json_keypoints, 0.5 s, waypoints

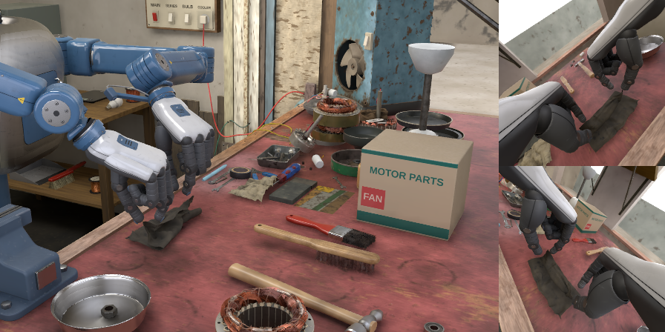R 696 -412 953, 4 11 -99, 94 33 8, 7, tips 22 46 177, 22 88 178, 9 62 105, -14 57 94, -31 56 84. L 703 -260 958, 3 -11 -99, -90 43 -8, 7, tips 21 -45 177, 22 -87 178, 9 -62 105, -14 -57 94, -30 -56 85. Camera 1200 -1400 1452, -27 90 -34, 96 28 0
{"right": {"points": [691.4, -425.1, 1072.5, 683.6, -416.1, 952.3, 709.1, -407.1, 954.4], "thumb": [21.5, 46.1, 176.5], "index": [21.9, 87.6, 178.3], "middle": [9.2, 61.6, 105.3], "ring": [-14.2, 57.2, 93.7], "little": [-30.6, 55.6, 84.3]}, "left": {"points": [698.7, -247.4, 1077.2, 690.6, -254.1, 956.9, 715.3, -265.9, 959.0], "thumb": [21.5, -45.5, 176.6], "index": [22.1, -87.0, 178.1], "middle": [9.2, -61.5, 105.4], "ring": [-13.8, -56.9, 94.2], "little": [-30.3, -55.5, 84.7]}}

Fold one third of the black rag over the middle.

{"right": {"points": [704.1, -427.9, 1077.4, 686.4, -415.3, 958.6, 712.9, -408.3, 958.5], "thumb": [21.7, 46.1, 176.5], "index": [21.7, 87.3, 178.2], "middle": [9.1, 61.7, 105.4], "ring": [-14.2, 57.2, 93.1], "little": [-29.9, 55.5, 83.4]}, "left": {"points": [712.8, -243.8, 1080.9, 693.9, -253.6, 962.1, 719.5, -263.7, 962.0], "thumb": [21.6, -44.8, 176.4], "index": [21.3, -86.8, 177.7], "middle": [9.1, -61.5, 105.5], "ring": [-13.8, -56.9, 94.3], "little": [-30.0, -55.6, 84.8]}}
